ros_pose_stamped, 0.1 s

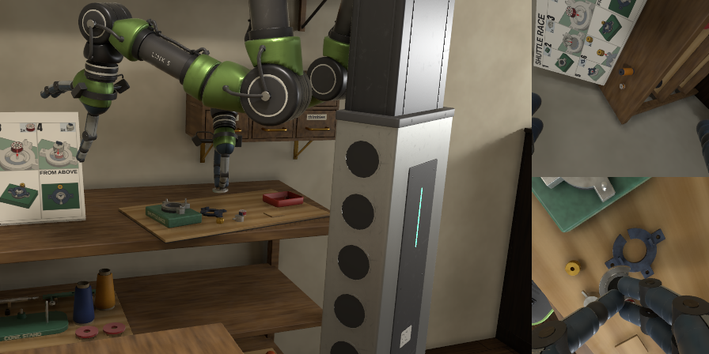R 457 -188 106, 8 -7 -99, 74 -67 11, 0, tips 0 -5 145, 12 7 147, -12 5 146. L 451 300 310, 77 0 -64, -64 0 -77, 126, tips 0 75 145, 12 -74 147, -12 -74 147. Base. Camera -605 1052 512, 58 -78 -23, -80 -60 5
right_pose: {position: {x: 0.4570, y: -0.1877, z: 0.1062}, orientation: {x: 0.912, y: 0.406, z: 0.024, w: 0.048}}
right_gripper: {position: 0.0000}
right_thumb: {thumb_x: 0.0000, thumb_y: -0.0053, thumb_z: 0.1452}
right_index: {index_x: 0.0115, index_y: 0.0067, index_z: 0.1472}
right_middle: {middle_x: -0.0115, middle_y: 0.0053, middle_z: 0.1462}
left_pose: {position: {x: 0.4514, y: 0.2999, z: 0.3097}, orientation: {x: -0.641, y: 0.641, z: -0.299, w: 0.298}}
left_gripper: {position: 0.1261}
left_thumb: {thumb_x: 0.0000, thumb_y: 0.0752, thumb_z: 0.1454}
left_index: {index_x: 0.0115, index_y: -0.0740, index_z: 0.1466}
left_middle: {middle_x: -0.0115, middle_y: -0.0740, middle_z: 0.1466}
base: {forward: 0.0000, left: 0.0000, turn_left: 0.000}

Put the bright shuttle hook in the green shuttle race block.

right_pose: {position: {x: 0.4802, y: -0.1562, z: 0.1133}, orientation: {x: 0.751, y: 0.652, z: 0.071, w: 0.078}}
right_gripper: {position: 0.0005}
right_thumb: {thumb_x: 0.0000, thumb_y: -0.0019, thumb_z: 0.1437}
right_index: {index_x: 0.0115, index_y: 0.0021, index_z: 0.1453}
right_middle: {middle_x: -0.0115, middle_y: 0.0036, middle_z: 0.1455}
left_pose: {position: {x: 0.4511, y: 0.3000, z: 0.3098}, orientation: {x: -0.641, y: 0.641, z: -0.299, w: 0.298}}
left_index: {index_x: 0.0115, index_y: -0.0741, index_z: 0.1465}
left_middle: {middle_x: -0.0115, middle_y: -0.0741, middle_z: 0.1465}
base: {forward: -0.0001, left: 0.0001, turn_left: 0.000}
